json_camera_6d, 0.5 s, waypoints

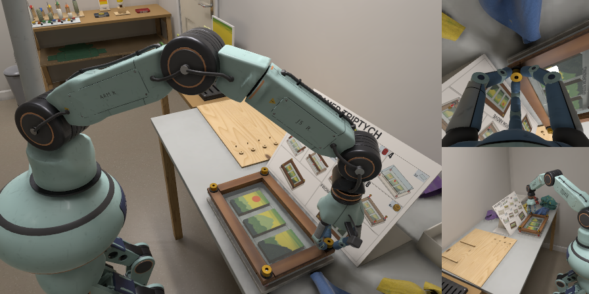R 256 220 717, 0 81 59, -85 -31 43, 19, tips 0 -15 147, 17 9 147, -15 9 147. Base. Camera 1478, -1 -81 -59
{"arm": {"position": [0.256, 0.220, 0.717], "rotation": [-0.534, 0.497, -0.684, -0.846, -0.312, 0.433], "gripper": 0.019, "thumb": [0.000, -0.015, 0.147], "index": [0.017, 0.009, 0.147], "middle": [-0.015, 0.009, 0.147]}, "base": [0.000, 0.000, 0.000]}

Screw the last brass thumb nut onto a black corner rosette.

{"arm": {"position": [0.254, 0.221, 0.717], "rotation": [-1.000, 0.015, -0.007, -0.015, -0.590, 0.808], "gripper": 0.000, "thumb": [0.000, -0.004, 0.140], "index": [-0.002, 0.000, 0.137], "middle": [0.002, -0.001, 0.136]}, "base": [0.000, 0.000, 0.000]}
